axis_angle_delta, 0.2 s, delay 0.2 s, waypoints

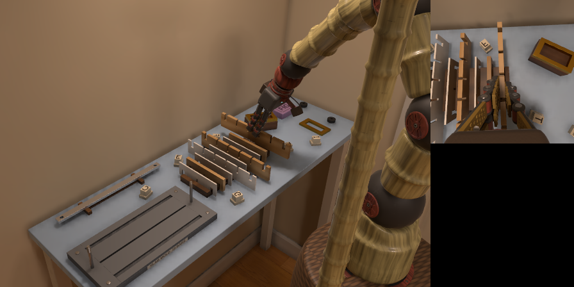R 565 13 93, 38 15 -91, 36 -93 0, 9. Camera -440 662 834, 74 -37 -56, -44 -90 2

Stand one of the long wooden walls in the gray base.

position: -2.3 6.3 4.2; rotation: -0.17 0.18 0.97 12.9; gripper: 0.0
